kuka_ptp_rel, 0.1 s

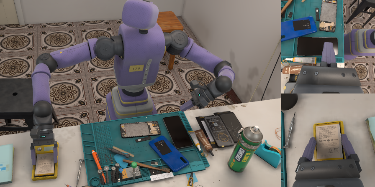R joints 39 84 -36 87 -102 31 9, 467 -435 33, 76 -6 -64, -8 -100 0, 61. L joints 68 54 -40 105 115 -82 131, 380 101 112, -5 -76 -64, -100 7 0, 0. Torso joints 175. Camera 1097 -325 918, -70 24 -68, 25 97 8

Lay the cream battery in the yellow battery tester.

R: GRIP(56.0)
